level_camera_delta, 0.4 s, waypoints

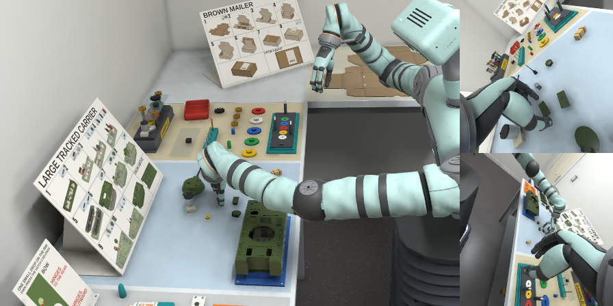R 211 716 1519, 0 100 0, -65 0 -76, 26, tips 12 20 104, 18 59 105, 4 59 106. L -105 896 1260, 0 100 0, 20 0 -98, 27, tips 13 -12 104, 13 -66 105, 5 -36 62. Base. Camera 919, -4 52 85, 100 9 0

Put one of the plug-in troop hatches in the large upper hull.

R500500500500500500501t500500500i500499500m500501499 L500508501500500500501t500500500i500500500m500500501
